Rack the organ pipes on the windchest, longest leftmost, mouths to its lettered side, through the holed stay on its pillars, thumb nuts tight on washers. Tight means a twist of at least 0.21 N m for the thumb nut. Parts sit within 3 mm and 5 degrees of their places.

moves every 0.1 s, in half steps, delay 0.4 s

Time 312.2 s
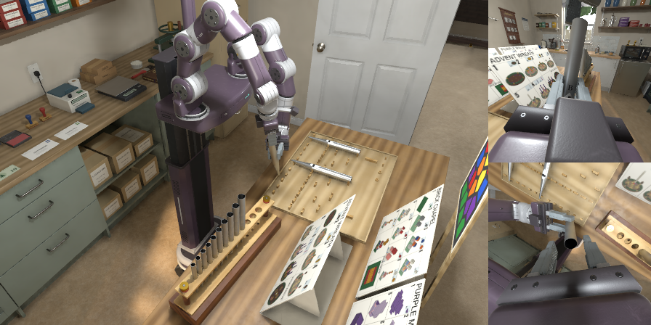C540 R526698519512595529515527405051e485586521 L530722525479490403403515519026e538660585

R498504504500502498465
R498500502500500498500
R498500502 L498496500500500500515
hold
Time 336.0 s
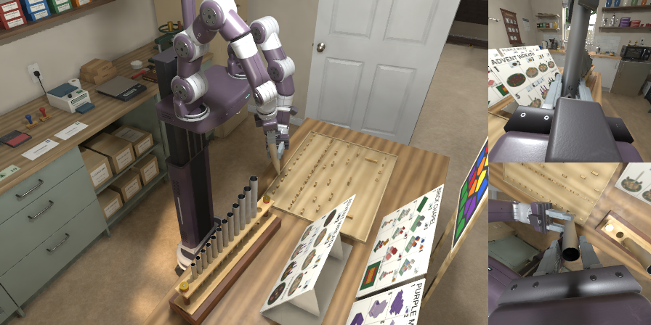C540 R525695517513594530514528405031e482584521 L530721524480491402403515518030e537658586

hold
L498498504
L501500512
L502500526
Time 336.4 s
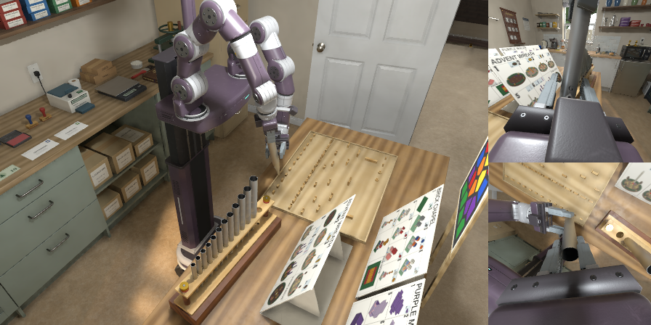C540 R525695517513595530514528405030e482584521 L530721524480491402403515518045e537658586

R498498502 L506502546e528504524
R498496502 L511504561
R499486494498494500500 L512506567
R499472484494486501500 L510506565
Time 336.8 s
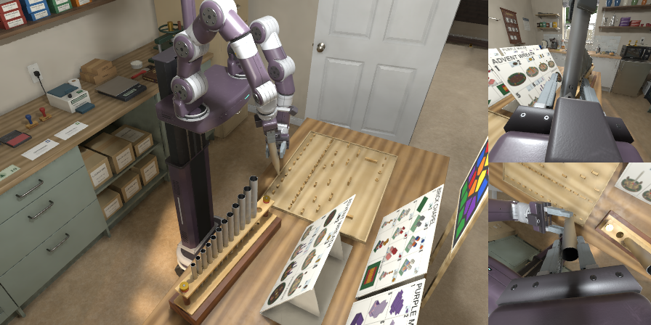C540 R525695517513595530514528405030e482584521 L531721527480491402403515518045e538658588

R495454466490474501500 L506502550
R492438451486464499500 L503500532
R489436439482456500500 L499500514
R486446433478452502500 L498500504
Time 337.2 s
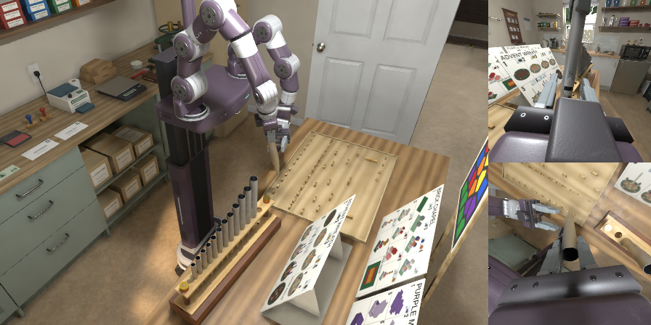C540 R525692516511595529519526405030e481583522 L533722540480491402403515518045e545659597

R484460435478450502500
R483472439478448502500
R477486444478448502500
R473498446478448502500
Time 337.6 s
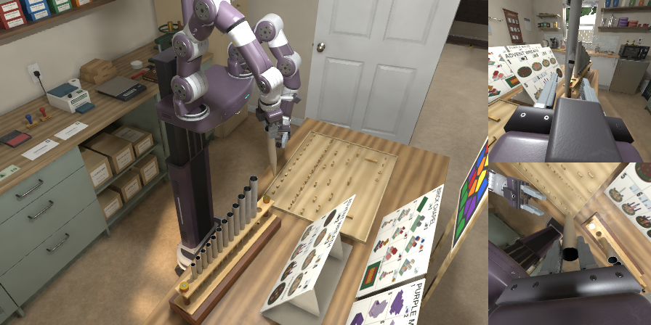C540 R523681504503598519546515412030e476580523 L534723544480491402403515518045e546660601

R470512450480452502500
R468522457484458501500
R475524468488468501500
R482518479490478501500
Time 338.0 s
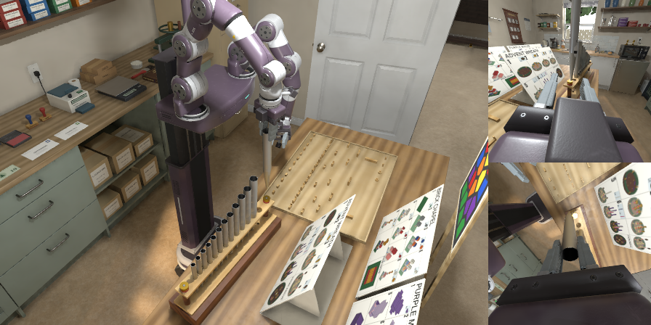C540 R519678491498600504575504434030e475579523 L534723544480491402403515518045e546660601

R491510493
hold
hold
R498496502
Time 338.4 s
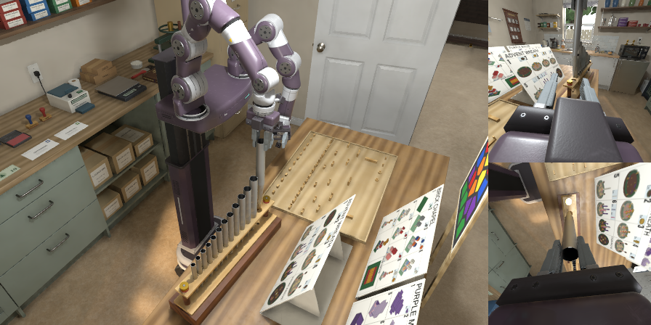C540 R514682484497600495588500452030e474580521 L534723544480491402403515518045e546660601

hold
hold
R496498500
hold
R498498500
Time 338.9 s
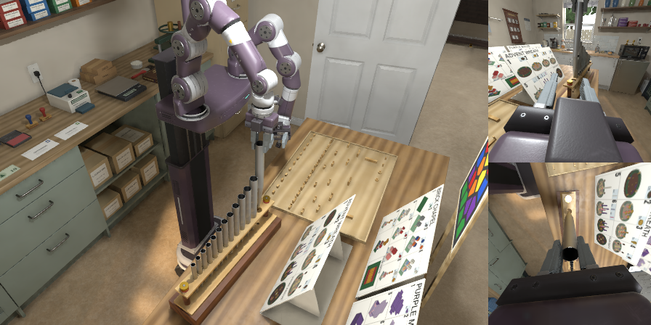C540 R514683484497600493589499454030e474580521 L534723544480491402403515518045e546660601

hold
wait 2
R498514500
R498532500500498500500
R496556500
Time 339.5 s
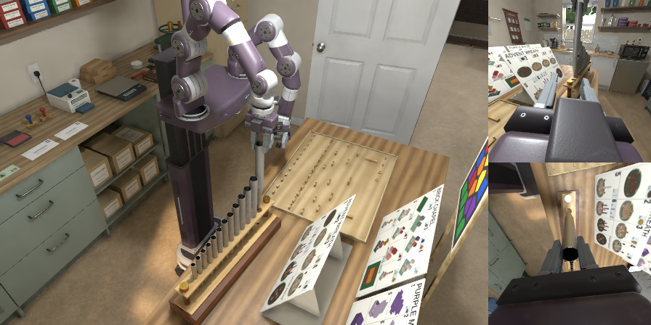C540 R514683483497600493589499454030e474580521 L534723544480491402403515518045e546660601

R498568502
R498570502
R498562502
R496544502
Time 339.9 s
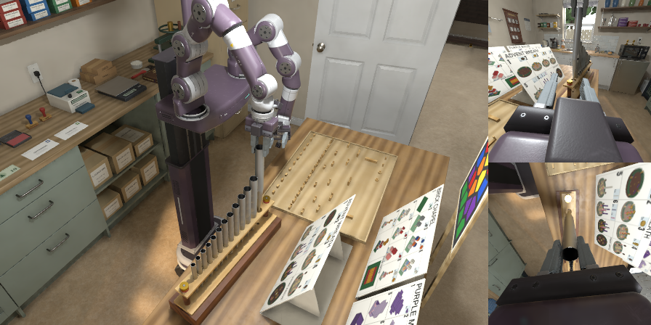C540 R514690483497600493589499455030e478583518 L534723544480491402403515518045e546660601

R496530502
R498520502
R498516502
hold
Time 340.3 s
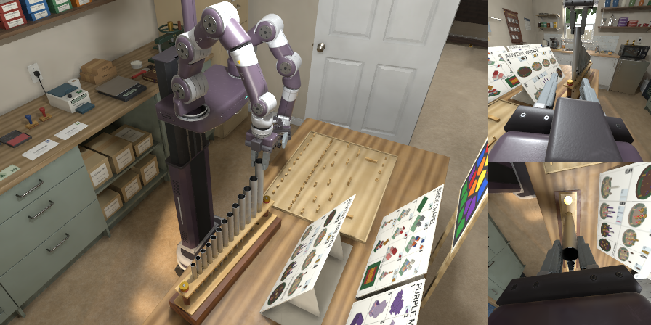C540 R514702483497600493589500455030e483587514 L534723544480491402403515518045e546660601

R498500502
R498498502
hold
hold
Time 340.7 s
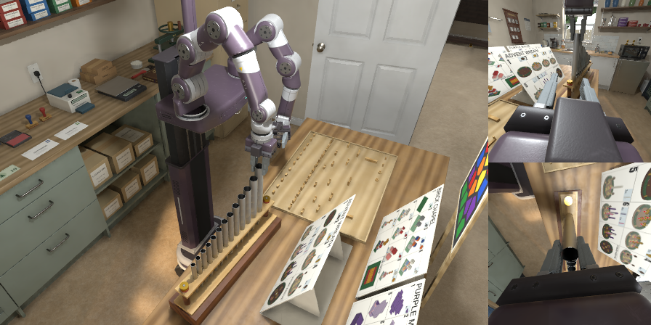C540 R514707483497600493589499455030e486590511 L534723544480491402403515518045e546660601

R498500502
R498504502500500500517
hold
R498500500
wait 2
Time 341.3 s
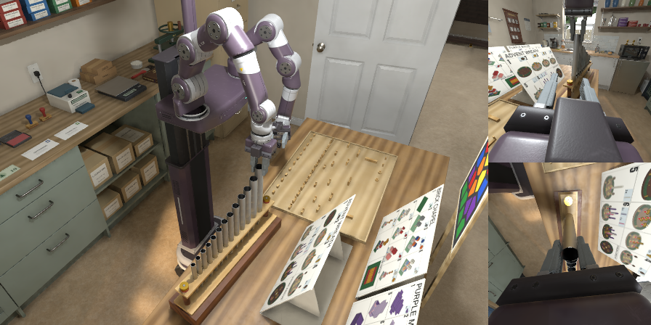C540 R514708483497600493589499455034e487591511 L534723544480491402403515518045e546660601

hold
hold
hold
R498498502
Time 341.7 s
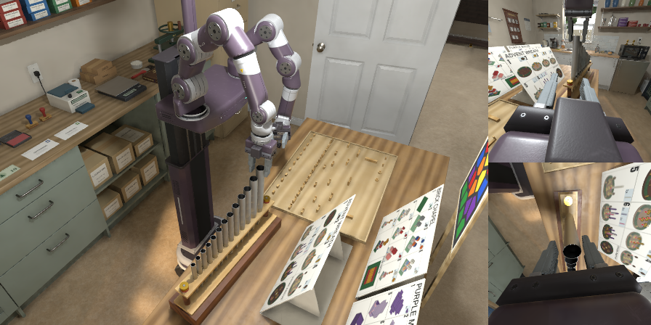C540 R514708483497600493589499455047e487591511 L534723544480491402403515518045e546660601

R498488502
R498472502
R491448507
R479424512
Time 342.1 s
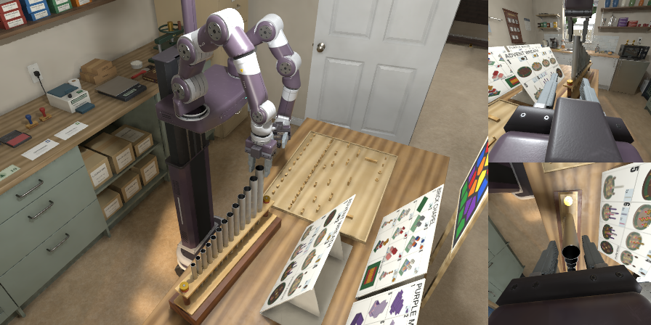C540 R514708483497600493589499455047e487591511 L534723544480491402403515518045e546660601

R460412524500500502533
R443412533
R431422540
R423436543
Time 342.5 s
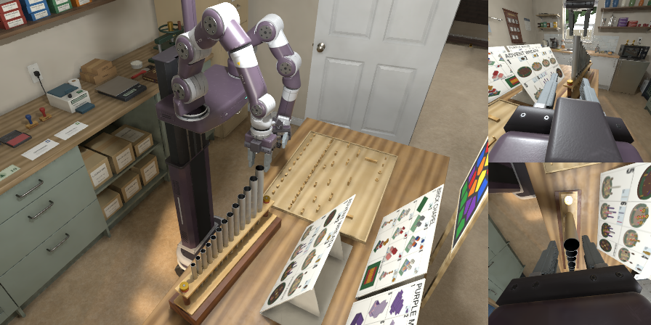C540 R512698484498600493589499455047e481585516 L534723544480491402403515519045e546660601

R431456538
R448478529
R467494517
R485500507
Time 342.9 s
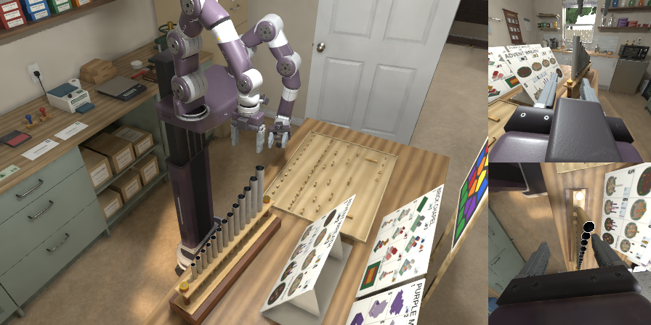C540 R501684490498600492589499455080e468578526 L534723544480491402403515519045e546660601

R496500502
hold
hold
R497504486496496498500
